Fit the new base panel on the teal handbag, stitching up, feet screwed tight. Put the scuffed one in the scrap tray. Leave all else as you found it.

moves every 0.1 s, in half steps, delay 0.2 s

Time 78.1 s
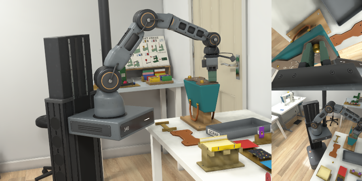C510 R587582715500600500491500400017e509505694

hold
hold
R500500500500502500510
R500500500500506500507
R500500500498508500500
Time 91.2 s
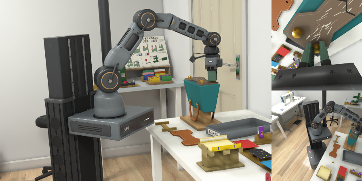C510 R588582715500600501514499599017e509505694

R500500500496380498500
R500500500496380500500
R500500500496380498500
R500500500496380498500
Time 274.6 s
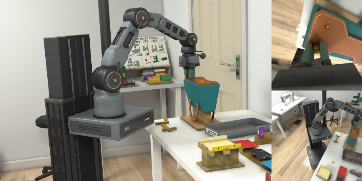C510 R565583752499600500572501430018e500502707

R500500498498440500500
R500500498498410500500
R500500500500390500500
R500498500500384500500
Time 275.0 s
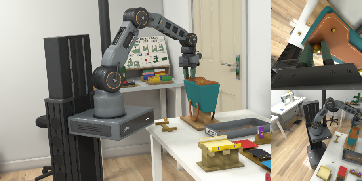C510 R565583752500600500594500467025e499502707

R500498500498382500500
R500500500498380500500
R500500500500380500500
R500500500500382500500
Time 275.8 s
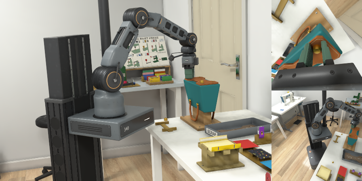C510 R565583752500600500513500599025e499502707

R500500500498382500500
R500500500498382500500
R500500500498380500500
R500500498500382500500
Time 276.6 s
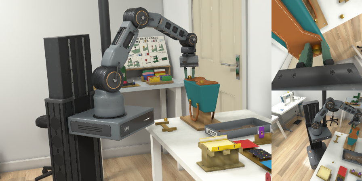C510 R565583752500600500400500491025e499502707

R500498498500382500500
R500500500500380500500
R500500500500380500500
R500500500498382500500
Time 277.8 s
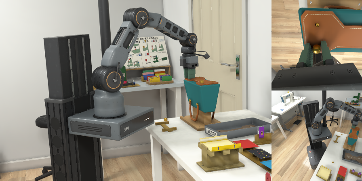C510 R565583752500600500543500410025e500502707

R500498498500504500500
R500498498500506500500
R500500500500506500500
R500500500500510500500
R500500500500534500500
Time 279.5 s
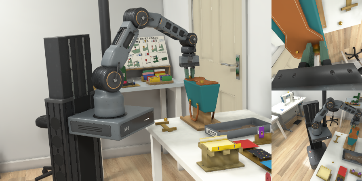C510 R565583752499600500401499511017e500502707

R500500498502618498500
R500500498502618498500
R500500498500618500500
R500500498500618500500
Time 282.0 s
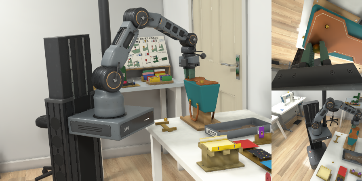C510 R565583752499600500571501429017e500502707

R500500498500470498500
R500500498498446500500
R500500500498422500500
R500500500500404500500
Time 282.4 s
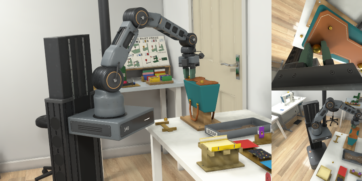C510 R565583752500600500585500447024e499502707

R500500500500398500500
R500500500498396500500
R500500500498396500500
R500500500500396500500
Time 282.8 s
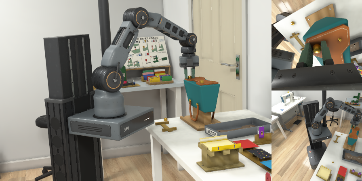C510 R565583752500600500600500509024e499502707

R500500498500396500500
R500500500498398500500
R500500500498414500500
R500500500500434500500
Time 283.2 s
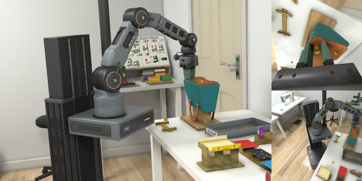C510 R565583752500600500557500583024e499502707

R500500498500462500500
hold
R500500500500498500500
hold
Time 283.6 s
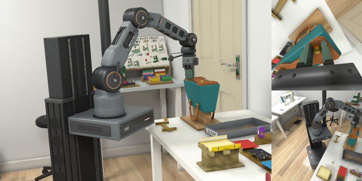C510 R565584752500600500528500596024e499502707

hold
R500498500500504500476
R500498500500506500500
R500498500500508500500
R500500500500512500500
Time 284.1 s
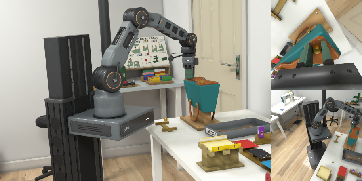C510 R565583752500600500529500596023e499502707

R500500500500530500500
R500500500500548500500
R500500500500548500500
R500500500500540500500
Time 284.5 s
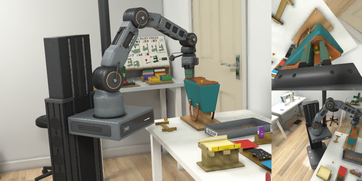C510 R565583752500600500549500587017e499502707

R500500500500536500500
R500500500502534500500
R500500500502534500500
R500500500502536500500
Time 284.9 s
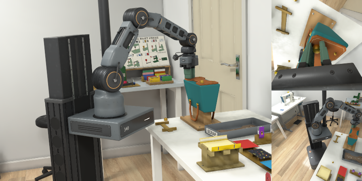C510 R565583752500600500571500570017e499502707

R500500500502536500500
R500500500502534500500
R500500500502534500500
R500500500502536500500
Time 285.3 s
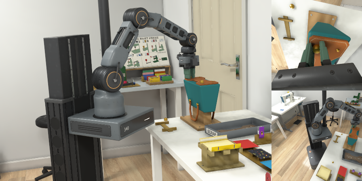C510 R565583752500600499587500550017e500502707

R500500500502536500500
R500500500502536500500
R500500500502536500500
R500500500500496500500
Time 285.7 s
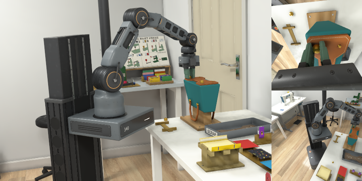C510 R565583752500600500596500529017e500502707

hold
hold
hold
hold
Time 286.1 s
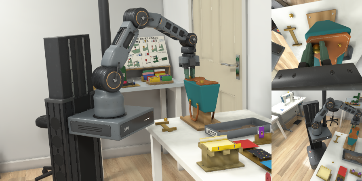C510 R565583752500600500596500527017e500502707

R500500500500498500516
hold
hold
hold
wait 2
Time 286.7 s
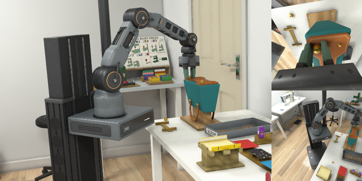C510 R565583752500600500596500528029e500502707

R500498500
R498480500500498500500
R494458501500494500500
R468446503500474500500
R440450504500452500500
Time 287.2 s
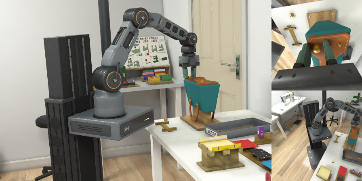C510 R565582752500600500596501529033e499502707

R418474509500434500500
R408506510500426500500
R412546509500424500500
R424578508498424500500
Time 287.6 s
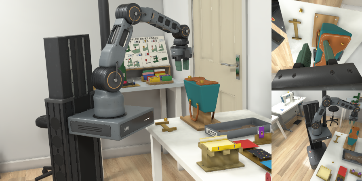C510 R551573753500600500577500564033e487495702

R442602506498422502500
R458612506500422502500
R470616503500422502500
R478616502500422500500
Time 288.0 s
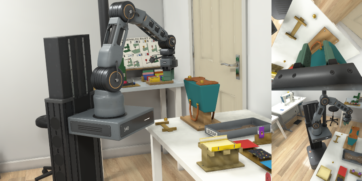C510 R536591755500600500529500596033e486496705

R486618501500422500500
R490614501500424500500
R496594500500424500500
R498572500500424500500
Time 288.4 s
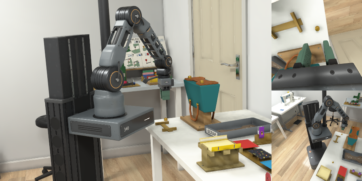C510 R532613756500600500478500598033e492501713

R500548500500440500500
R500528500500460500500
R500512500502480500500
hold
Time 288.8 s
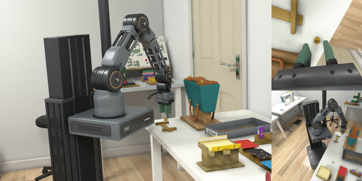C510 R531631756500600499430500571033e500510721

R500500498500500500500
hold
R500502500
R500516502
R500532502
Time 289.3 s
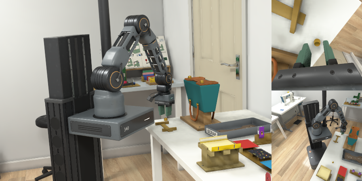C510 R531632755500600500426500567033e500510721

R500532502
R498524500
R498512500
hold
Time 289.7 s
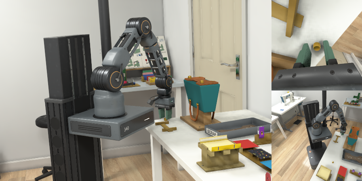C510 R531638756500600500426500567033e502514724

R500500500
hold
R500500498500500500466
hold
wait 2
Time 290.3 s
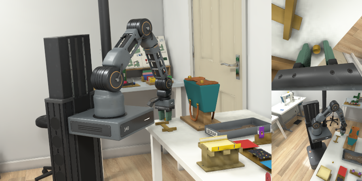C510 R531639756500600500426500567033e503515725

hold
hold
R500498500
R500478500500496500500
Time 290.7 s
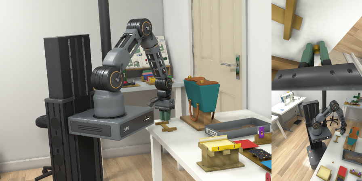C510 R531639756500600500426500567017e503515725

R502452500500492500500
R502420498500478500500
R506396495500460500500
R511384491498446500500
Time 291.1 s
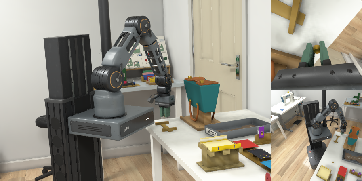C510 R531629756500600500420500560017e499509720

R517380486498438500500
R524380483498436500500
R530382479498436500500
R539386472498436500500
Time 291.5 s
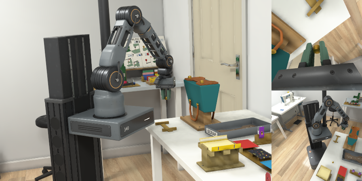C510 R534606754500600500404500526017e491500710

R547390465500436500500
R556398460500436500500
R564404455498436498500
R573414450498438498500
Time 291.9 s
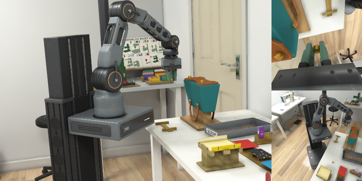C510 R543582747500600501402500479017e484494699

R581426443498438500500
R588442437498436500500
R594458434498436500500
R597482431498436500500
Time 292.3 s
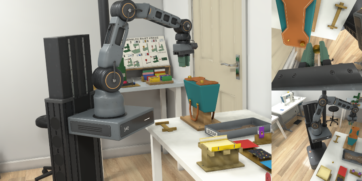C510 R561562734500600500427500432017e488494695

R597508429500436500500
R586542439500436498500
R571570450500436498500
R545578469498438498500
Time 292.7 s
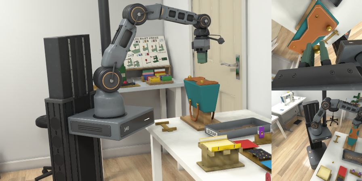C510 R582564719499600500467500406017e502500694

R523572486498442500500
R506554495500460500500
R500534500500478498500
R498516500
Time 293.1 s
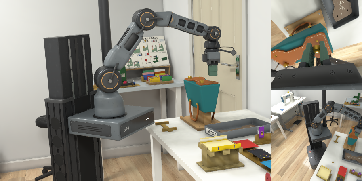C510 R588577715499600500504500400017e508504694

R498504500500498500500
R500500500
hold
hold
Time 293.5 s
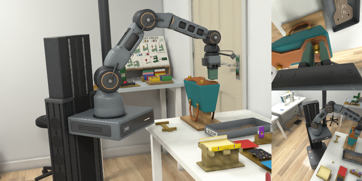C510 R588580715500600500511500401017e509505694

R500508500
R500514500500504500500
R502512500500526500500
R500504502502552500500
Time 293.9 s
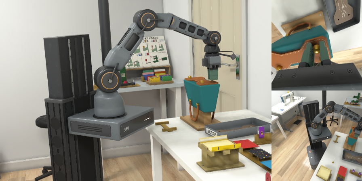C510 R588582715500600499509499400017e510505694

R500504500502580498500
R500504500502602498500
R500504500502610500500
R500504502502612500500
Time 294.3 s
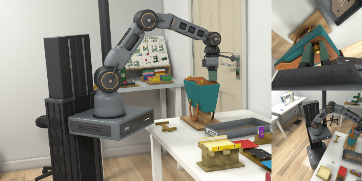C510 R588582715500600500465500406017e510505694

R500504502502614498500
R500504502502612498500
R500504502502612498500
R500504502502612498500
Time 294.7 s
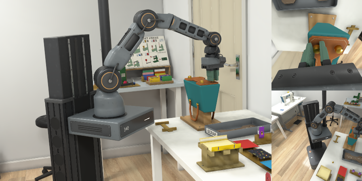C510 R588582714499600499404499473017e510505694

R502504502502614496500
R502504502502614496500
R502504504502614496500
R502504504500612496500
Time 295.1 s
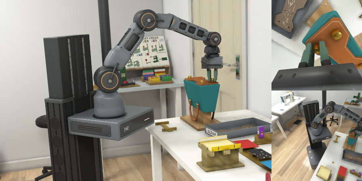C510 R587582714499600500411499545017e510505694

R502504504500612496500
R502504504500612496500
R502504504500612498500
R504504502500614498500
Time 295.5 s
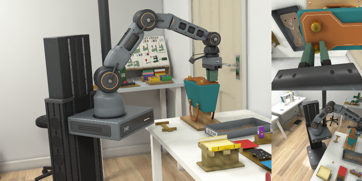C510 R587582715499600500483500599017e509505694

R504504502500614498500
R504504502500612498500
R504504502500612498500
R504504502500612498500
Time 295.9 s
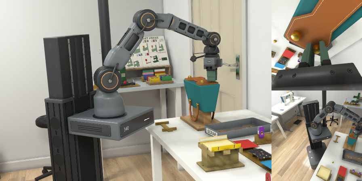C510 R587582715499600500554500584017e510505694

R504504502500614498500
R504502502500614498500
R504500500500614498500
R502500500500612498500
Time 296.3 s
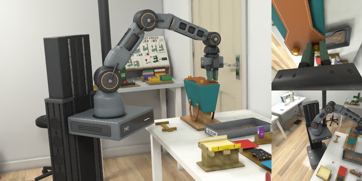C510 R587582715499600500599501516017e510505694

R502498500500612498500
R502496500500610498500
R502496500500594498500
R502496500500574498500
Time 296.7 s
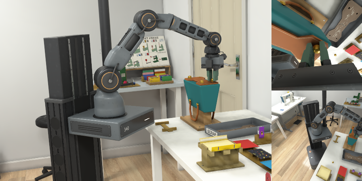C510 R588582715499600500571501429017e510506694

R502496500500544498500
hold
hold
R500500500500500500500
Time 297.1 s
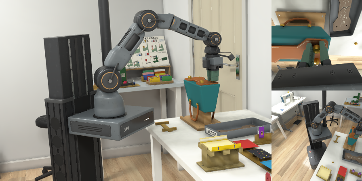C510 R588582715499600500541501409017e510506694

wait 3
R500498500500496498510
R500496502500494498507
R500496502500494498500
R500496502498488498500
